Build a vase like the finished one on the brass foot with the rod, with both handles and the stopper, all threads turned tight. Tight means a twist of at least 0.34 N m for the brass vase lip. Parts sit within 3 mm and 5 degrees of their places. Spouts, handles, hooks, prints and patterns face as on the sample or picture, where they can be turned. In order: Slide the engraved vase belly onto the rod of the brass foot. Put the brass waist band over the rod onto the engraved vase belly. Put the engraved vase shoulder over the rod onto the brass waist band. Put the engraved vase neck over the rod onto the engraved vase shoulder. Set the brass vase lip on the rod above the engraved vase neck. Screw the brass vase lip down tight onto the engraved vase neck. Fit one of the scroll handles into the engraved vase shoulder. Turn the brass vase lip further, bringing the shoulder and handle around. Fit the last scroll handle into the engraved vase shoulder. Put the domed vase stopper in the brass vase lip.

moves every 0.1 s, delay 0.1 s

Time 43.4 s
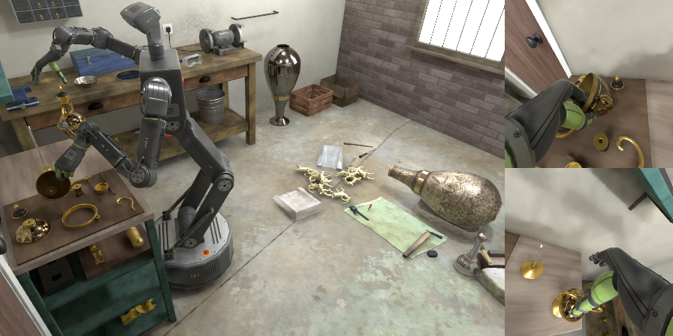C536 R278645619494600499403494478096t515488623i521606624m504606625r487607622l472604602e311619700 L308711534461592505530507595000t515462624i524449625m506449624r490457556l478458551e394702520

L478476511493517494500
L478476512492517495500
L481475513492517495500
L483473514492517496500
L485472514492517496500
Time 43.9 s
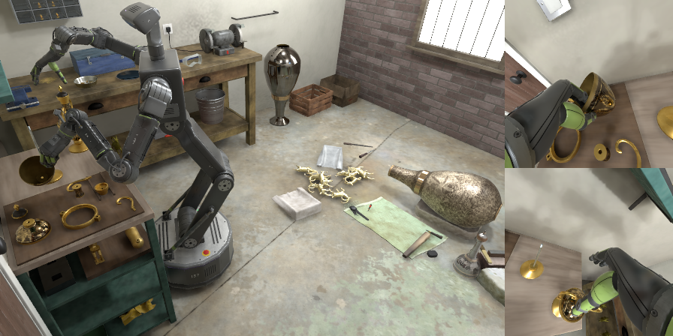C536 R278645619494600499403494478096t515488623i521606624m504606625r487607622l472604602e311619699 L297698540473596503559514580000t515462624i524449625m507449624r490457556l478458551e378694517

L486472514491517497500
L487472515491517498500
L489472515491517498500
L490471515491517499500
L490470516491517500500
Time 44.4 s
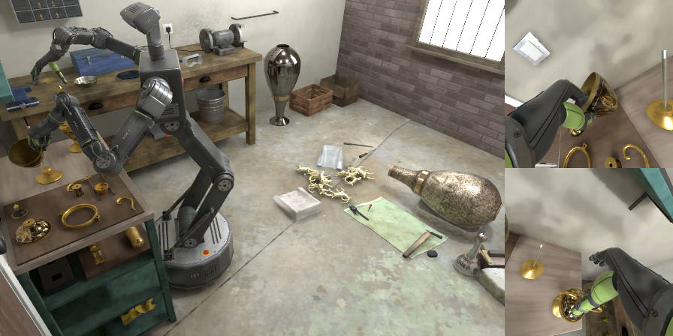C536 R278645619494600499403494478096t515488623i521606624m504606625r487607622l472604602e311619699 L290685547480598495582520554000t515462624i524450625m507448624r490457556l478458551e366684517

L490471516491517500500
L491471515491517500500e485479499
L491472516491517501500t505480492e486479499
L491473518491517502500
L492474519492517502500
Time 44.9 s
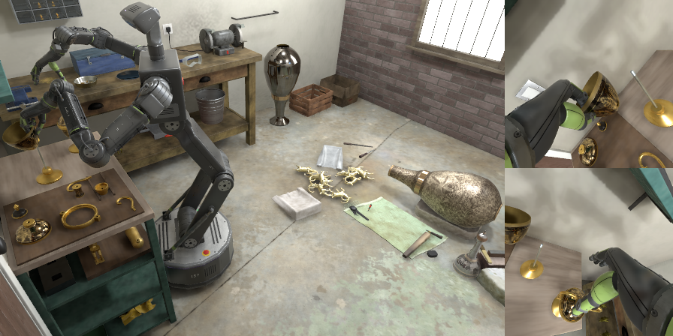C536 R278645619494600499403494478096t515488623i521606624m504606625r487607622l472604602e311619700 L283670555477596485594526521000t514462624i523450625m507447625r490457556l478458551e357673518

L492475520492517503500
L492476522492517504500
L493480525492517504500m499509495
L494485528492516505500
L495492528493516505500
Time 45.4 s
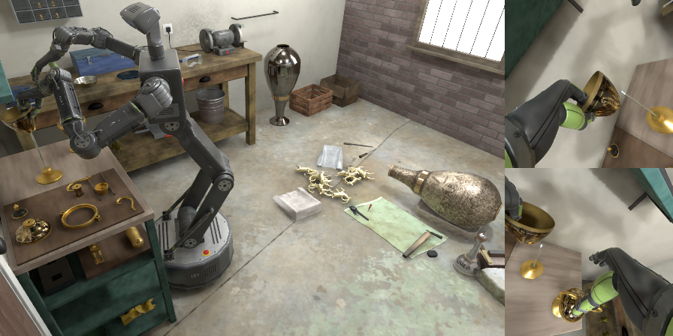C536 R278645619494600499403494478096t515488623i521606624m504606625r487607622l472604602e311619700 L278658566467592478594531487000t514462624i523450625m507447625r490457556l478458551e350666521

L496501526494515505500
L497505519496511504500
hold
L501500502500501501500
Lt506480492i498507497m497511494
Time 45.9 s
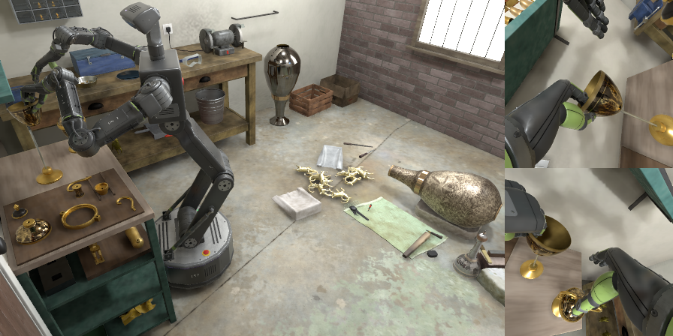C536 R278645619494600499403494478096t515488623i521606624m504606625r487607622l472604602e311619700 L275658577456587478587534463000t514462624i523451624m508447625r490457556l478458551e348666523

hold
hold
hold
L501499499
L501499498
